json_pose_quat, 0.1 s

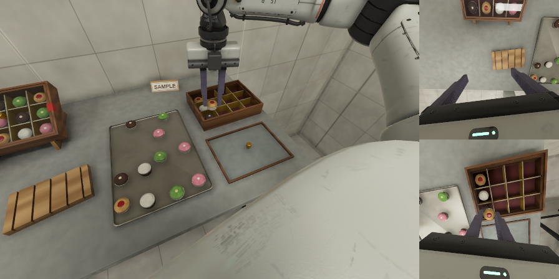R 499 -292 86, 0 1 -100, -48 -88 -1, 34. L 484 289 202, 0 0 -100, 0 -100 0, 128. Head -33 49. Camera 135 -43 410, 55 -36 -76, -55 -84 0
{"right": {"position": [0.499, -0.292, 0.086], "rotation": [0.003, -0.969, 0.247, 0.002], "gripper": 0.034}, "left": {"position": [0.484, 0.289, 0.202], "rotation": [0.001, 1.000, 0.000, 0.000], "gripper": 0.128}, "head": [-0.583, 0.858]}

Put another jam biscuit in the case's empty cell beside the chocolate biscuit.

{"right": {"position": [0.493, -0.327, 0.077], "rotation": [-0.002, -0.976, 0.220, 0.002], "gripper": 0.033}, "left": {"position": [0.484, 0.290, 0.202], "rotation": [0.000, 1.000, -0.001, 0.000]}}
